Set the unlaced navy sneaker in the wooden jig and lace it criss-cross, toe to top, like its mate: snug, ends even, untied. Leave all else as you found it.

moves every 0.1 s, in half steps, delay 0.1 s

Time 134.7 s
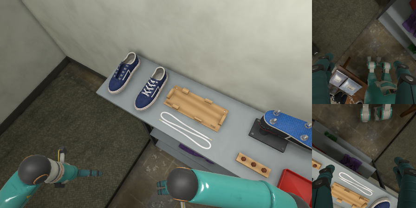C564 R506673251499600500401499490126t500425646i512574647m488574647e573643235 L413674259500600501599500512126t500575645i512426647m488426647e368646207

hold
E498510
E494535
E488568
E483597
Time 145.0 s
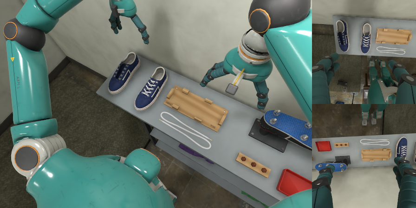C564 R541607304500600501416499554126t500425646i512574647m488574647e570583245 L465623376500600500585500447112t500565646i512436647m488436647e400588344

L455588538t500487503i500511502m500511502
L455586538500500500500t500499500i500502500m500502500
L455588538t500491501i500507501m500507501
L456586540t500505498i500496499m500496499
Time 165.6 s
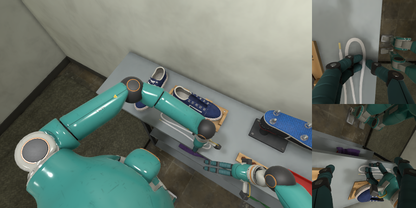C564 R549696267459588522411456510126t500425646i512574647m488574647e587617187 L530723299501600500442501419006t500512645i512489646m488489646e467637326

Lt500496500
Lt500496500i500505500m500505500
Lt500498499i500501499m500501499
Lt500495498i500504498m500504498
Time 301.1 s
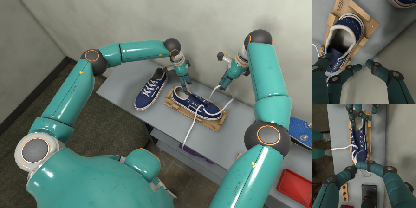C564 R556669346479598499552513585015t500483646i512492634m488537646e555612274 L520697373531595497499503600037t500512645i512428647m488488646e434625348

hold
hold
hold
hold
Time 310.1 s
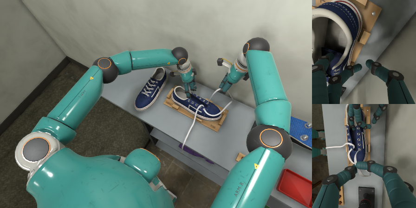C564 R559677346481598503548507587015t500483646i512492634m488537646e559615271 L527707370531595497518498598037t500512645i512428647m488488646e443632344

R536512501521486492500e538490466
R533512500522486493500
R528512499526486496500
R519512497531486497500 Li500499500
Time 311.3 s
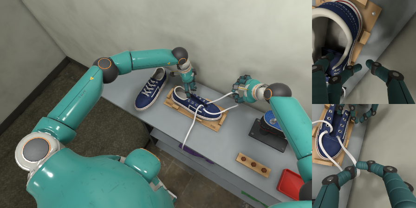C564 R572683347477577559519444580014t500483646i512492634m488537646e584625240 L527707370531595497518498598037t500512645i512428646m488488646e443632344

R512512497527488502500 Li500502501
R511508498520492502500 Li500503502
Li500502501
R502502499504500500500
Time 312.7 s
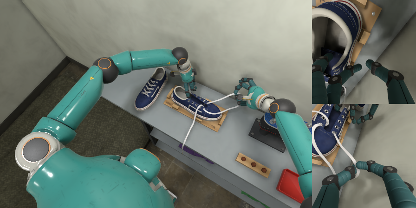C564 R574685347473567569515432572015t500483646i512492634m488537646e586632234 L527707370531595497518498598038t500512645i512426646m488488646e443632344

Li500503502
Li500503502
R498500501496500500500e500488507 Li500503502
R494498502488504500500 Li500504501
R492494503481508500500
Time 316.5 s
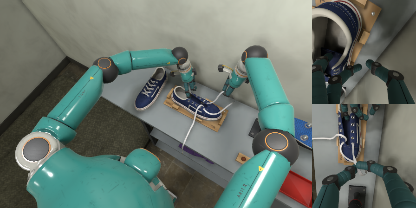C564 R563682348487599511539495592014t500483646i512492634m488537646e565616266 L527707370531595497518497598039t500512645i512425645m488488646e443632344

R515502502532482501500 Li500503502
R514502503533482503500 Li500503502
R511504502531482504500 Li500504502
R510504501531482504500 Li500504501
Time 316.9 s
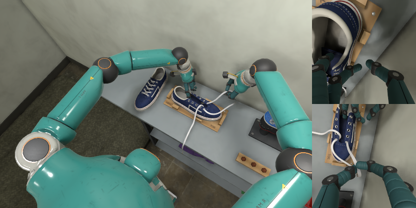C564 R566683348483593532527473593014t500483646i512492634m488537646e575618255 L527707370531595497518498598037t500512645i512427647m488488646e443632344

R510504501532482506500 Li500502500
R510506501532482506500 Li500498498
R510506501534484505500e525528458
R510508501533484503500 Li500496498
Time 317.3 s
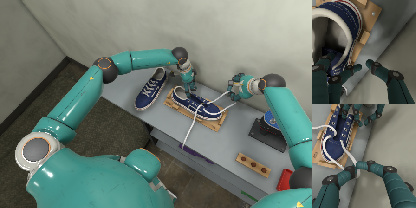C564 R568684349475583550515452587014t500483646i512492634m488537646e581624246 L527707370531595497518498598037t500512645i512428647m488488646e443632344

R509508499533484503500
R507510500530486502500
R506510501520492502500 Li500501501
R498510501503498501500 Li500503502
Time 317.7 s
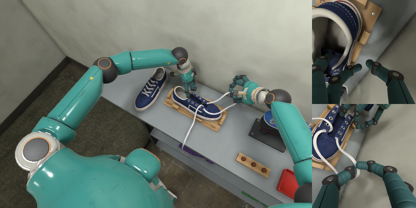C564 R569686349468570564507434575014t500483646i512492634m488537646e584632239 L527707370531595497518497598038t500512645i512426645m488488646e443632344

R494510502488504500500
R491508501483506499500 Li500503502
R494506502487506499500 Li500504502
hold
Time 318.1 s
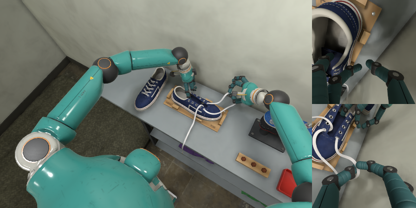C564 R568687350469574560509440579014t500483646i512492634m488537646e582630242 L527707370531595497518498598037t500512645i512427647m488488646e443631344

R500500500497500499500 Li500503500
Li500499499
Li500497498
Li500496498
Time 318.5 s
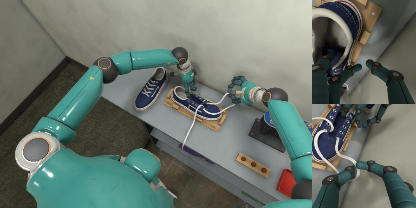C564 R568687350470575559509441580014t500483646i512492634m488537646e582629243 L527707370531595497518498598037t500512645i512428647m488488646e443632344

Li500496498
hold
Li500499500
Li500502501
Li500503502
Li500503502
Li500504502
R502498499502504499500 Li500505502
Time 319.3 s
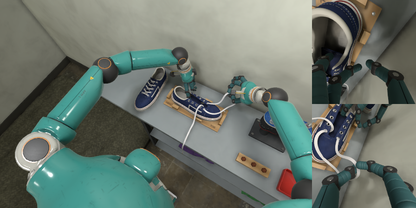C564 R568687350470575559509441580014t500483646i512492634m488537646e582629243 L527707370531595497518498598038t500512645i512427647m488488646e443632344

R503494498504512500500
R507490496504520500500
R512486492507530500500 Li500501500
R510484494504534500500e508452486 Li500499499
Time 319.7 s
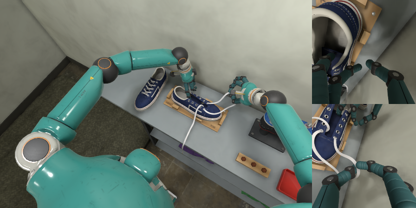C564 R570685349480573565521438576014t500483646i512492634m488537646e584625239 L527707370531595497518498598037t500512645i512429648m488488646e443632344

R508490495495532503500e498452501 Li500497498
R508494497487532506500
R508496497483532506500 Li500496498
R507500496480532506500
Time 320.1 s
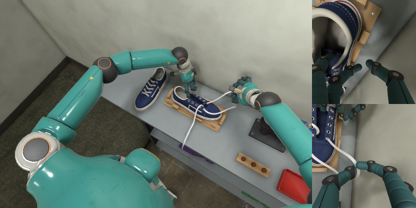C564 R572684348493577563540444573014t500483646i512492634m488537646e583616241 L527707370531595497518497598038t500512645i512426646m488488646e443632344

R507500496480532506500 Li500499500
R505498497483528506500 Li500501501
R505500497486522504500 Li500503502
R503500498492514503500
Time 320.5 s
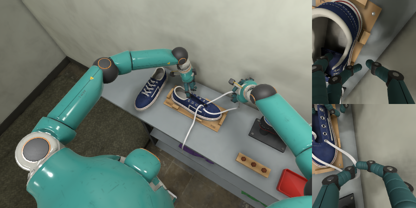C564 R573684347501584554557455569014t500483646i512492634m488537646e581613245 L527707370531595497518498598038t500512645i512426646m488488646e443632344

Li500504502
R500500500500502500500 Li500505502
Li500506502
Li500504501
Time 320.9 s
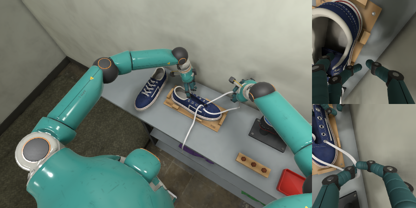C564 R573684347503585553559456568014t500483646i512492634m488537646e580613246 L527707370531595497518498598036t500512645i512430648m488488646e443632344

Li500501500
Li500499499
Li500497498
Li500496498
Li500495498
hold
Li500499500
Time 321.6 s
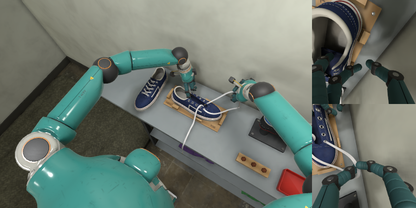C564 R573684347503585553559456568014t500483646i512492634m488537646e580613246 L527707370531595497518498598038t500512645i512426646m488488646e443632344

Li500502501
R500500500497502502500 Li500503502
R497500499490504506500 Li500503502
R496498500482508509500 Li500504502
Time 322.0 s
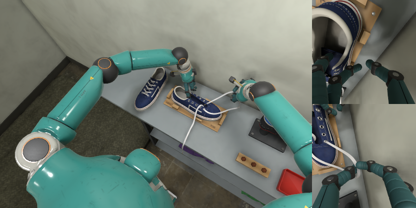C564 R573684346501587550561460568014t500483646i512492634m488537646e580613247 L527707370531595497518498598038t500512645i512426646m488488646e443632344

R494498502474510512500 Li500505502
R493498500469512515500
R492498498467514516500
R493498500467514516500 Li500500499
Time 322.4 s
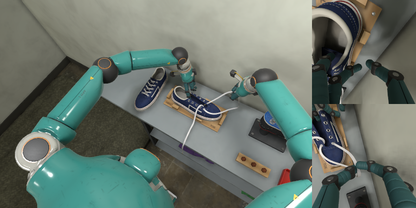C564 R572684346495595531571481568014t500483646i512492634m488537646e574614255 L527707370531595497518498598037t500512645i512429648m488488646e443632344

R493500500467512516500 Li500497498
R490500499472512516500 Li500497498
R487498499475510513500 Li500496498
R485498498482504509500
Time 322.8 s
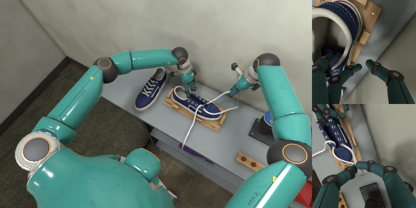C564 R570684345486598511577504563014t500483646i512492634m488537646e565617266 L527707370531595497518498598038t500512645i512427646m488488646e443632344

R480496498490498504500 L500500500i500498500
R479498497496496500500 Li500501501
R478502500494496502500 Li500503502
R479506501492498503500 Li500504502
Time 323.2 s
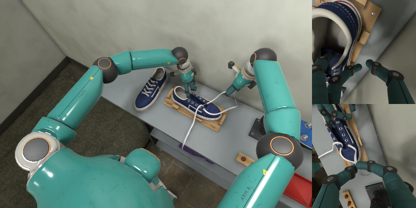C564 R565683345483598505576510565014t500483646i512492634m488537646e562618269 L527707370531595497518497598038t500512645i512426646m488488646e443632344

R484508501492498503500 Li500505502
R490504499495500503500 Li500505502
Li500505501
R500500500 Li500503501
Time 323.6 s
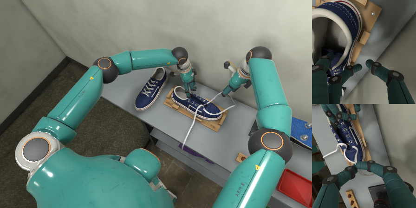C564 R562684345481598501575514564014t500483646i512492634m488537646e559619271 L527707370531595497518498598037t500512645i512429647m488488646e443632344

Li500501500
Li500498499
Li500496498
Li500495497
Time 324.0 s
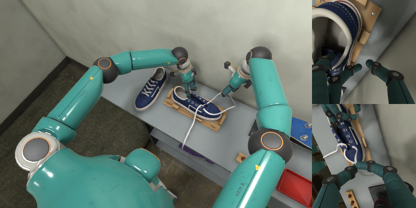C564 R562684345481598501575514564014t500483646i512492634m488537646e559620272 L527707370531595497518498598036t500512645i512429647m488488646e443632344

Li500494497
Li500496498
Li500501501
Li500503502
hold
Li500503502
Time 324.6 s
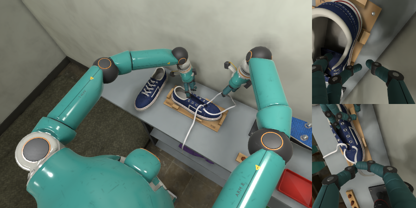C564 R562684345481598501575514564014t500483646i512492634m488537646e559620272 L527707370531595497518498598038t500512645i512425646m488488646e443632344

Li500504502
Li500504502
R500502500500498500500 Li500505502
R494506499 Li500505502
R492512498502496499500e505494497 Li500504501
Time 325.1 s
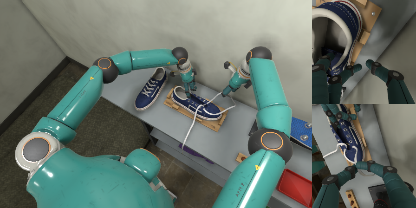C564 R562684345481598501575514565014t500483646i512492634m488537646e559620272 L527707370531595497518498598037t500512645i512428647m488488646e443632344

R491516496503494501500 Li500501500
R492518495502496503500 Li500498498
R497522495504498507500 Li500497498
R501520497505498508500 Li500496498
